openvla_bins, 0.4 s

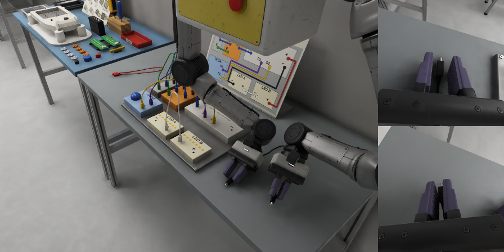R 244 188 821, -45 88 -14, -89 -43 16, 11. L 133 153 914, -61 76 -22, -72 -42 55, 26. Base. Camera 714, -1 -79 -62

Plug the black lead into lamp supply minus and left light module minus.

128 128 128 128 128 128 0 128 128 127 128 128 128 0 128 128 128
